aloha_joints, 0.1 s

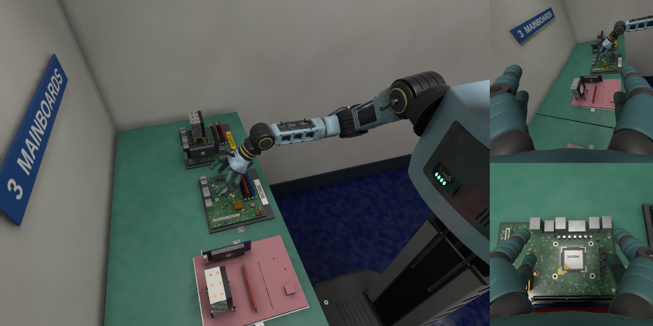R joints -7 39 7 98 39 -52 91, 528 -433 72, 67 -1 -74, -1 -100 0, 96, tips 19 -56 131, 19 56 131, -19 56 131, -19 -55 131. L joints 10 33 27 123 -73 86 -147, 425 224 417, 38 -91 -18, -88 -30 -36, 112, tips 19 66 131, 19 -66 131, -19 -66 131, -19 66 131. Torso joints 791. Base. Camera 611 205 813, -18 -67 -72, -96 27 -1
[0.178, 0.574, 0.477, 2.144, -1.269, 1.503, -2.564, 1.00, 0.019, 0.066, 0.131, 0.019, -0.066, 0.131, -0.019, -0.066, 0.131, -0.019, 0.066, 0.131, -0.117, 0.688, 0.120, 1.714, 0.686, -0.903, 1.585, 0.86, 0.019, -0.056, 0.131, 0.019, 0.056, 0.131, -0.019, 0.056, 0.131, -0.019, -0.055, 0.131, 0.791, 0.000, 0.000, 0.000]

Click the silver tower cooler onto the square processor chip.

[0.179, 0.574, 0.477, 2.144, -1.269, 1.504, -2.564, 1.00, 0.019, 0.066, 0.131, 0.019, -0.066, 0.131, -0.019, -0.066, 0.131, -0.019, 0.066, 0.131, -0.082, 0.719, 0.127, 1.890, 0.646, -1.068, 1.715, 0.86, 0.019, -0.056, 0.131, 0.019, 0.056, 0.131, -0.019, 0.057, 0.131, -0.019, -0.056, 0.131, 0.791, 0.000, 0.000, 0.000]
